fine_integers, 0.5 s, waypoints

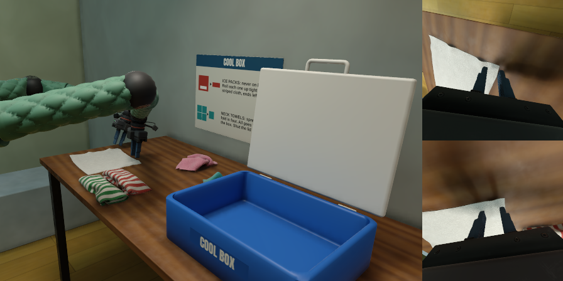R 802 -131 42, -14 2 -99, -15 -99 0, 32. L 867 106 37, -40 6 -91, 90 -14 -41, 24. Camera -76 -1317 525, 74 61 -27, 64 -77 3
80162,-13107,4227,-31146,2303,2288,3165,86677,10573,3697,-21290,-18178,3972,2401

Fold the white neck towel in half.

80046,-13377,7514,-31024,-3293,1334,3165,87204,10792,6657,-22358,-19294,2362,2701
